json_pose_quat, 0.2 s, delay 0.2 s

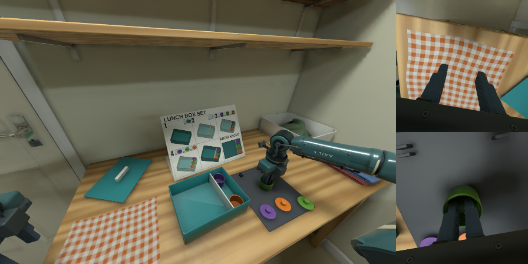R 413 -402 40, 1 1 -100, 16 -99 -1, 10. L 323 300 148, 1 0 -100, 100 5 1, 42. Base. Camera 117 -23 500, 84 -22 -49, -26 -97 0
{"right": {"position": [0.413, -0.402, 0.040], "rotation": [0.003, -0.997, -0.081, -0.003], "gripper": 0.010}, "left": {"position": [0.323, 0.300, 0.148], "rotation": [0.004, 0.688, 0.725, 0.003], "gripper": 0.042}, "base": [0.000, 0.000, 0.000]}

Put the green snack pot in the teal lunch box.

{"right": {"position": [0.413, -0.402, 0.037]}}
